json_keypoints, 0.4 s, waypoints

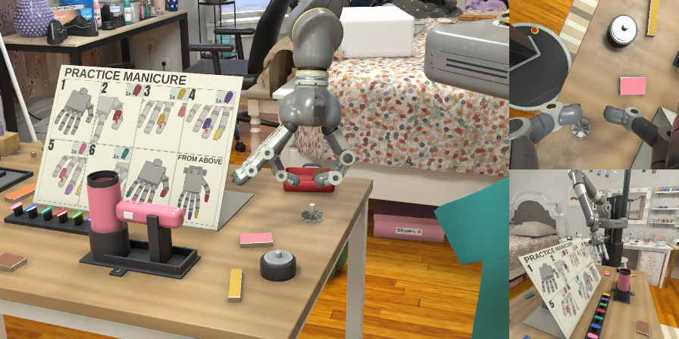R 292 291 99, -21 21 -96, 52 85 7, 26, tips 0 -27 158, 30 120 161, 0 22 160, -30 124 157. Base. Camera -634 968 558, 80 -49 -35, -53 -85 -2
{"arm": {"points": [316.8, 265.8, 213.2, 279.8, 271.2, 96.9, 303.5, 310.3, 100.2], "thumb": [0.0, -27.0, 157.7], "index": [30.3, 120.3, 160.9], "middle": [0.0, 22.2, 159.9], "ring": [-30.3, 124.3, 157.4]}, "base": [0.0, 0.0, 0.000]}

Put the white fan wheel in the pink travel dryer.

{"arm": {"points": [323.2, 233.2, 207.6, 282.8, 246.1, 93.0, 316.3, 277.5, 93.9], "thumb": [0.0, -26.4, 157.8], "index": [30.3, 125.5, 156.1], "middle": [0.0, 22.9, 160.2], "ring": [-30.3, 125.3, 157.1]}}
